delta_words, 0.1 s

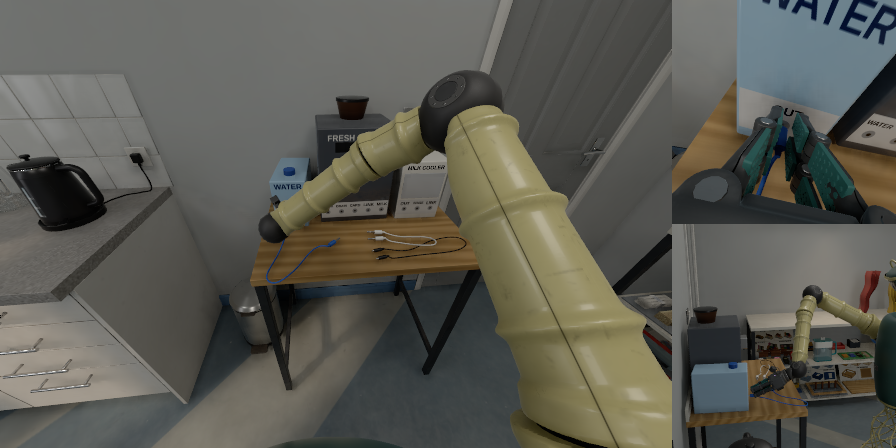R -172 467 714, -2 44 90, 100 0 2, 14. Camera 541, 0 57 82, 100 0 0

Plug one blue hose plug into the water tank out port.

R right 1 away 12 tipaway 1 close 14
